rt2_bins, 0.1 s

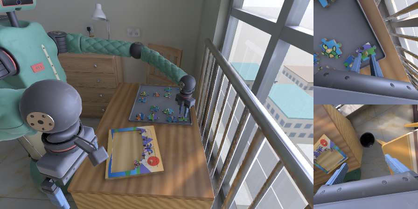R 828 -594 325, 0 0 -100, 0 -100 0, 110. L 997 93 53, 0 0 -100, 84 -55 0, 25. Base. Camera 1053 -779 702, -21 80 -56, 96 26 2

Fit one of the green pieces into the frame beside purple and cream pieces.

0 128 128 128 128 128 128 0 128 128 128 128 128 128 196 128 128 128
